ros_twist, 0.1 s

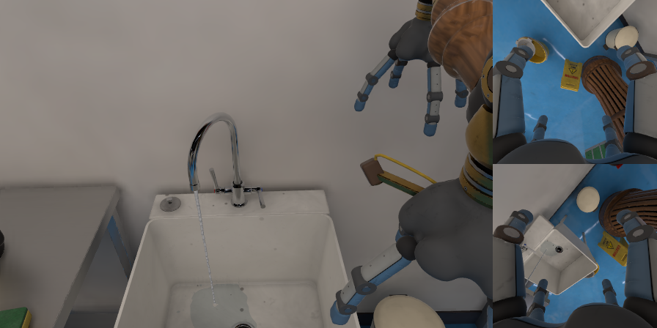R 447 -509 1262, 0 0 -100, 0 100 0, 195, tips 0 -110 179, 109 0 179, 0 109 179, -109 0 179. L 588 -19 1256, 0 0 -100, 0 -100 0, 195, tips 0 110 179, 110 0 179, 0 -110 179, -110 0 179. Camera 788 209 1641, 3 -80 -60, -100 -1 -4

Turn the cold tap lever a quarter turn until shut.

right_twist: {linear: {x: 0.000, y: 0.000, z: 0.000}, angular: {x: 0.00, y: 0.00, z: 0.00}}
right_gripper: {position: 0.149}
right_thumb: {thumb_x: 0.000, thumb_y: 0.350, thumb_z: 0.080}
right_index: {index_x: -0.180, index_y: 0.020, index_z: 0.070}
right_middle: {middle_x: 0.000, middle_y: -0.180, middle_z: 0.070}
right_ring: {ring_x: 0.180, ring_y: 0.010, ring_z: 0.070}
left_twist: {linear: {x: 0.000, y: 0.000, z: 0.000}, angular: {x: 0.00, y: 0.00, z: 0.00}}
left_gripper: {position: 0.195}
left_thumb: {thumb_x: 0.000, thumb_y: 0.000, thumb_z: 0.000}
left_index: {index_x: 0.000, index_y: 0.000, index_z: 0.000}
left_middle: {middle_x: 0.000, middle_y: 0.000, middle_z: 0.000}
left_ring: {ring_x: 0.000, ring_y: 0.000, ring_z: 0.000}
